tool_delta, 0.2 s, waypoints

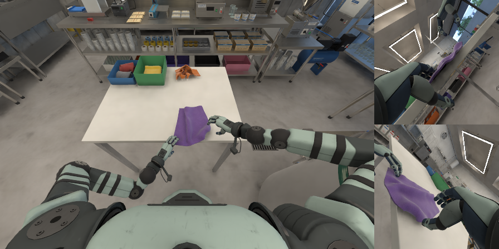R 130 523 329, -30 90 30, -64 -43 64, 50, tips 12 8 104, 17 71 105, 3 71 105, -11 71 102. L -68 627 282, 35 69 64, -32 73 -61, 71, tips 12 2 105, 18 -81 105, 3 -81 105, -10 -81 102. Base. Head 0 56. Camera 1409, 0 83 56, 100 0 0

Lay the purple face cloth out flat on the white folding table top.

R500500500500500500499t500500500i500500500m500500500r500500500 L500497500499500500495t500500500i499505501m499505500 B500500500
